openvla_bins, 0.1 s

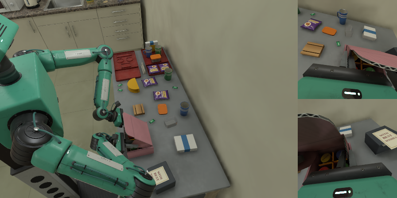R -74 255 1038, 91 16 39, 15 74 -66, 11. L -97 131 1133, 82 23 52, 23 70 -68, 2. Base. Camera 1045, -5 -68 -73

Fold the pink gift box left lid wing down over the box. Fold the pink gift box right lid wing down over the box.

127 130 130 129 134 122 25 127 130 130 129 133 124 0 128 128 128
